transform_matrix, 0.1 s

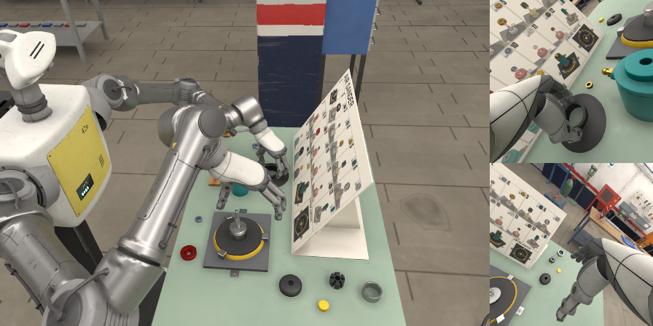R 587 -150 316, 0 0 -100, 100 0 0, 104, tips 9 -10 133, 25 112 135, 7 113 135, -11 113 131. L 599 274 27, 0 0 -100, -86 51 0, 53, tips 13 -16 134, 26 -84 135, 6 -84 135, -11 -44 66. Base. Camera 676 -686 910, -13 74 -66, 99 13 -4
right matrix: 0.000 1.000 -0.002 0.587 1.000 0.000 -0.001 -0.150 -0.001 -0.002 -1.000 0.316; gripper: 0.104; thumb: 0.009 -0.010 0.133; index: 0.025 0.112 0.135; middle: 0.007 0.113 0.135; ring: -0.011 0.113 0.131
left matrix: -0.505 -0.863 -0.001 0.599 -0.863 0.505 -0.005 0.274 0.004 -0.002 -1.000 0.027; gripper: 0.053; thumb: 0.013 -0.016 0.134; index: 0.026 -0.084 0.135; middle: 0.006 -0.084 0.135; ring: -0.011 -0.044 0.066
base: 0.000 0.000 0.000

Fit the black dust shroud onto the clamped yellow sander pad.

right matrix: 0.000 1.000 -0.001 0.587 1.000 0.000 -0.001 -0.150 -0.001 -0.001 -1.000 0.316
left matrix: -0.505 -0.863 -0.003 0.599 -0.863 0.505 -0.004 0.274 0.005 0.000 -1.000 0.026; gripper: 0.038; thumb: 0.014 -0.033 0.131; index: 0.024 -0.075 0.134; middle: 0.006 -0.076 0.133; ring: -0.011 -0.045 0.063
